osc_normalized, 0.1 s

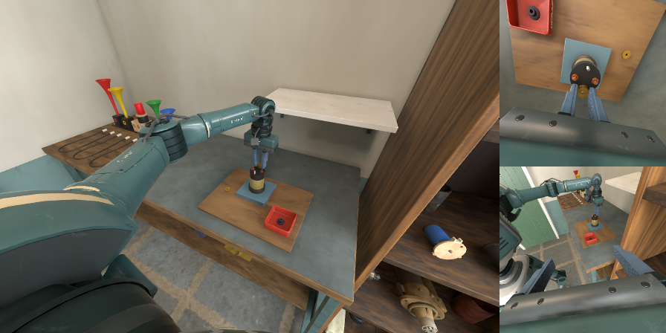R 383 -227 356, 13 89 -43, 99 -11 7, 110. L 592 328 138, 0 1 -100, -7 100 1, 21. Base. Head 34 36. Camera 102 48 537, 67 45 -59, 55 -83 0

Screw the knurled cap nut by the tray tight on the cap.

[0.000, 0.000, 0.000, 0.000, 0.000, 0.000, -1.00, 0.000, 0.000, 0.000, 0.000, 0.000, -0.017, 1.00, 0.000, 0.000, 0.000, 0.000, 0.000]
